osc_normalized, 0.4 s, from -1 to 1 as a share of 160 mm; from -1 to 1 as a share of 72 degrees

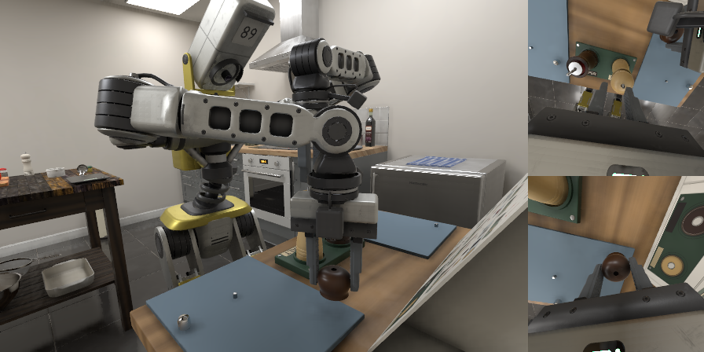R 547 -72 62, 0 0 -100, 84 55 0, 45. L 415 19 182, -1 0 -100, 13 -99 0, 30. Base. Camera 792 -356 284, -81 56 -19, 58 81 -5

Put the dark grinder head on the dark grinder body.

[-0.134, 0.168, 0.254, 0.001, -0.003, 0.091, 0.27, -0.142, 0.532, 0.024, -0.001, -0.003, 0.075, 0.46, 0.000, 0.000, 0.000]
